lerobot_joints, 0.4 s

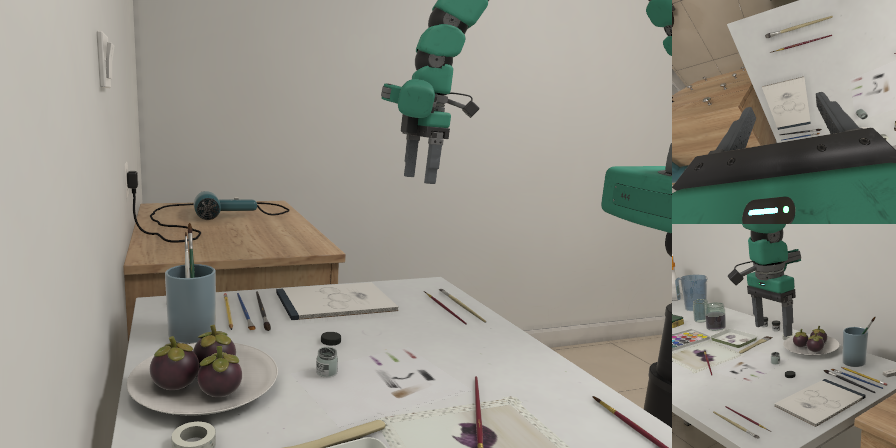R joints 19 12 6 24 -11 15 -17, 530 -210 257, 6 0 -100, 1 100 0, 85. Torso joints 411. Camera 994 745 385, -29 -93 -22, -96 29 3
{"j1.pos": 19.0, "j2.pos": 11.8, "j3.pos": 5.5, "j4.pos": 24.4, "j5.pos": -11.0, "j6.pos": 14.6, "j7.pos": -17.4, "grip.pos": 77, "t1.pos": 410.9}

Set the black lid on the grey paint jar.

{"j1.pos": 12.9, "j2.pos": 13.6, "j3.pos": 4.2, "j4.pos": 25.3, "j5.pos": -6.7, "j6.pos": 8.7, "j7.pos": -11.8, "grip.pos": 56, "t1.pos": 410.9}
